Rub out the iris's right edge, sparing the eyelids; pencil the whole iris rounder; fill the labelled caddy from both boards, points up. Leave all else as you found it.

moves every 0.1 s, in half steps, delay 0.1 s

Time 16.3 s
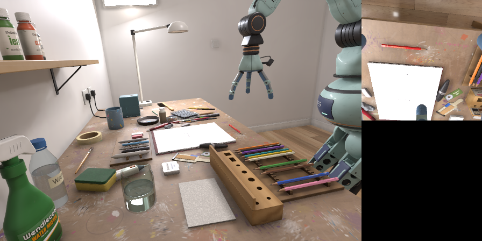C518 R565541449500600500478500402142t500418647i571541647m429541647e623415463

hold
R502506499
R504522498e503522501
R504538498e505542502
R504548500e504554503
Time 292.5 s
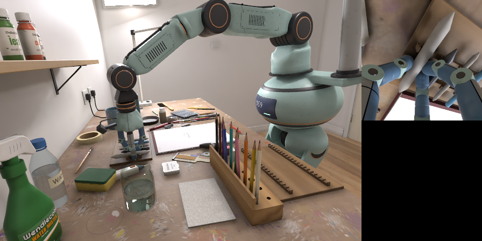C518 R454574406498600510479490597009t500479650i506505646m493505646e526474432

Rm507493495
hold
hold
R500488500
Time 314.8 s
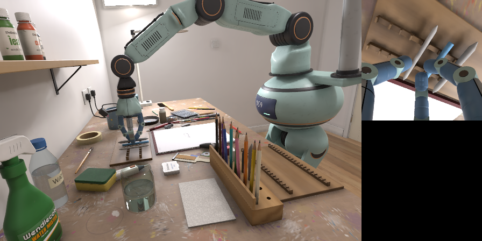C518 R451568421499600501480498598015t500477647i510506647m490506646e524464443

R500534500
R500526500
R500516500
R500508500
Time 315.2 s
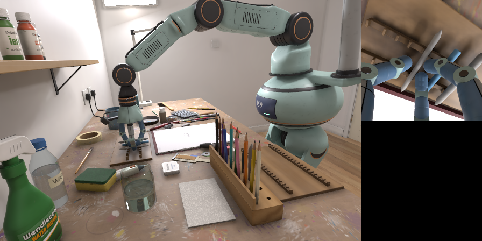C518 R451575421499600501480498598015t500477647i510506647m490506646e523468443

hold
hold
Rm500501501
Rt500505501i495497498
Rt500506501m505497499
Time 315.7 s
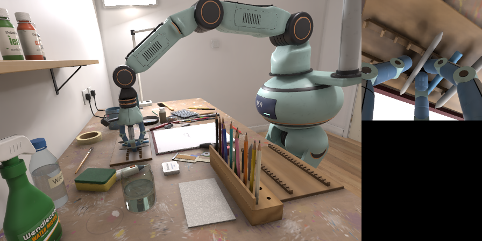C518 R451576421499600501480498598015t500477647i510506647m490506646e523469443

Rt500507500i496498499
Rt500509498m506496498
Rt500510497i497499500m503498499
Rt500510497i497499499
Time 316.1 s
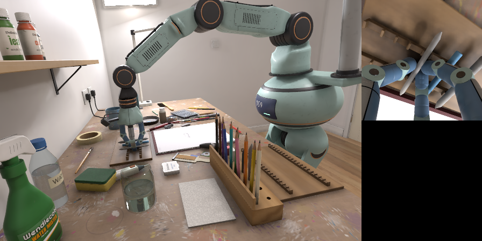C518 R451576421499600501480498598005t500484648i507504646m493504647e523469443

Rt500510497i496497498m503497498
R500500500t500511496i495495496m503496497
Ri494494496m503495497
Ri494492496m503494497
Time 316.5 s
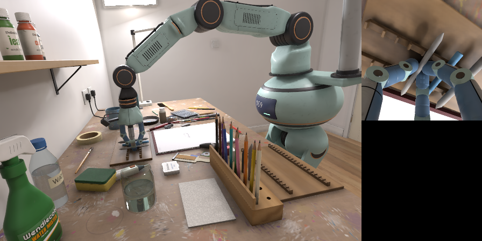C518 R451575420499600501480499598004t500487648i506505646m493505647e523469443

Ri494491495m504492496
Ri495490495m505491495
hold
R500498500
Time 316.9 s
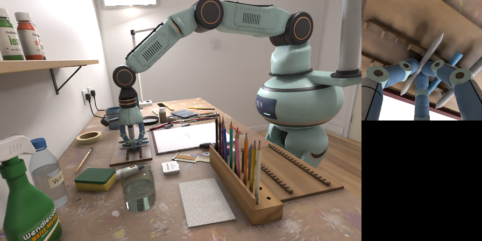C518 R451576421499600501480498598003t500486648i506504646m493504646e523469443

R500488500
R504474498
R516454492497498499500
R532440483493498499500
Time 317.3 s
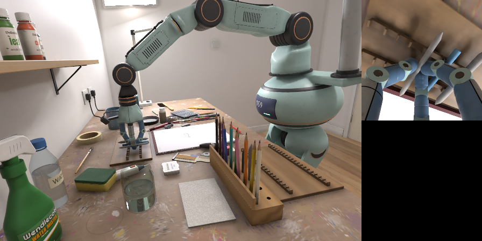C518 R451573420499600501480498598003t500486649i506503646m493503646e523467443

R554440474489500501500
R572446466487502505500
R581446461485502506500
R585446459485502506500
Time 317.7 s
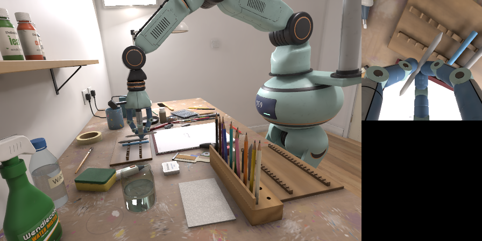C518 R462560415497600494480506598003t500486649i506503646m493503646e530446442

R585448459485502510500
R585446459486500512500
R589444459486500512500
R588446457487500514500
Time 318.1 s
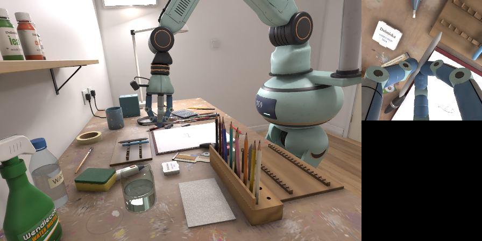C518 R481549405488598483480515597003t500486649i506503645m493503646e543426442

R587446458486500516500
R587448458486498516500
R587448458487496518500
R588448453488496520500
